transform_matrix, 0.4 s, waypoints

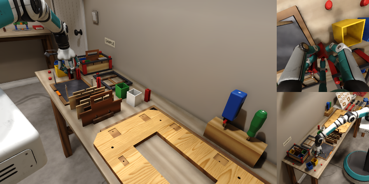R 571 589 65, 14 10 -99, 98 12 15, 37, tips 0 -27 146, 25 -8 146, 15 22 146, -16 21 147, -25 -8 146. Base. Camera 118 -327 484, 68 54 -51, 65 -76 7
matrix: -0.136 0.981 0.140 0.571 0.988 0.123 0.098 0.589 0.079 0.152 -0.985 0.065; gripper: 0.037; thumb: 0.000 -0.027 0.146; index: 0.025 -0.008 0.146; middle: 0.015 0.022 0.146; ring: -0.016 0.021 0.147; little: -0.025 -0.008 0.146
base: 0.000 0.000 0.000

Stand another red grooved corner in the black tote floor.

gripper: 0.027; thumb: 0.000 -0.021 0.146; index: 0.021 -0.007 0.146; middle: 0.013 0.018 0.146; ring: -0.012 0.016 0.146; little: -0.021 -0.007 0.146
